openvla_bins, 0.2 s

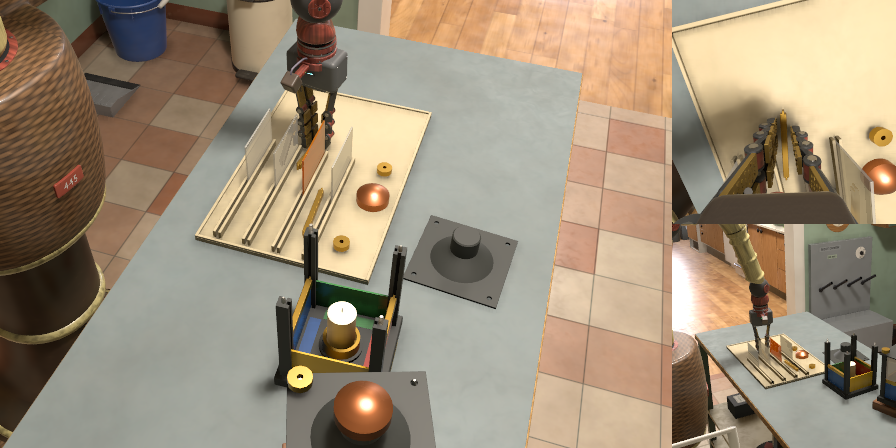R -33 -159 1326, -1 69 73, 89 34 -31, 19. Base. Camera 881, 2 -69 -72

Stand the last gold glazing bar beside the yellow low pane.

128 128 128 128 128 128 0 128 128 128
